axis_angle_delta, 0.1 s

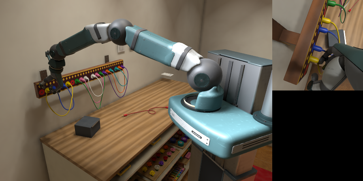R 588 -546 1120, 76 -13 -63, -64 -27 -72, 17, tips 17 25 106, 17 71 107, 6 43 74. Base. Camera 535 530 1506, -36 -86 -37, -92 39 0

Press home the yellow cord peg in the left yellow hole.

position: 0.9 -0.9 0.0; rotation: -0.69 -0.41 0.60 1.5; gripper: 1.4; thumb: 0.0 0.0 0.1; index: 0.1 -0.6 0.1; middle: 0.0 0.0 0.0
base: 0.0 0.0 0.0
